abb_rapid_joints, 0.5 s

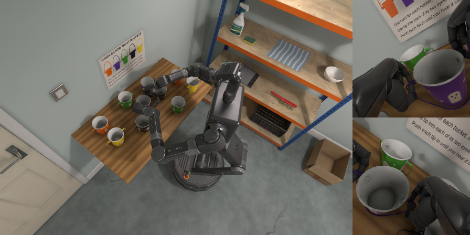R joints 54 38 -60 101 32 -75 70, 547 -154 872, 4 19 -98, 98 -21 0, 0, tips 18 36 106, 19 54 108, 7 45 63, -10 43 56, -22 42 51. L joints 59 22 -76 91 10 -52 72, 583 -17 870, 33 -23 -92, -91 19 -37, 0, tips 18 -37 105, 19 -55 107, 7 -45 63, -10 -43 56, -22 -41 51. Torso joints 301. Base. Camera 156 732 2143, 9 -51 -85, -96 -27 7
T_ROB_R: MoveAbsJ [53.6,37.9,-59.6,100.9,32.1,-74.7,70.0], vmax, fine, tool0;
T_ROB_R: g_MoveTo 0.0;
T_ROB_R: Set_thumb [17.7,36.0,106.2];
T_ROB_R: Set_index [18.9,54.1,107.8];
T_ROB_R: Set_middle [6.8,44.7,63.1];
T_ROB_R: Set_ring [-10.1,43.1,56.1];
T_ROB_R: Set_little [-22.1,41.7,51.2];
T_ROB_L: MoveAbsJ [58.7,22.3,-75.9,91.2,9.7,-52.5,71.8], vmax, fine, tool0;
T_ROB_L: g_MoveTo 0.0;
T_ROB_L: Set_thumb [18.0,-37.3,105.1];
T_ROB_L: Set_index [18.7,-55.5,107.4];
T_ROB_L: Set_middle [6.7,-45.2,63.2];
T_ROB_L: Set_ring [-10.0,-43.3,56.0];
T_ROB_L: Set_little [-22.0,-41.4,51.4];
Set_torso [301.5];
Set_base [0.0,0.0,0.0];

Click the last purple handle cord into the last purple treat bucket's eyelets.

T_ROB_R: MoveAbsJ [53.7,37.8,-59.5,101.1,31.9,-75.2,70.6], vmax, fine, tool0;
T_ROB_R: Set_thumb [19.7,50.9,99.2];
T_ROB_R: Set_index [22.9,37.1,93.8];
T_ROB_R: Set_middle [6.8,44.7,63.8];
T_ROB_R: Set_ring [-10.2,43.3,55.8];
T_ROB_R: Set_little [-21.5,41.6,52.1];
T_ROB_L: MoveAbsJ [58.6,21.8,-75.7,91.3,9.4,-53.4,72.1], vmax, fine, tool0;
T_ROB_L: Set_thumb [19.8,-52.3,96.1];
T_ROB_L: Set_index [21.7,-40.5,98.4];
T_ROB_L: Set_middle [6.7,-45.2,63.1];
T_ROB_L: Set_ring [-10.1,-43.1,56.0];
T_ROB_L: Set_little [-21.6,-41.3,51.6];
Set_base [-0.2,-0.1,0.0];
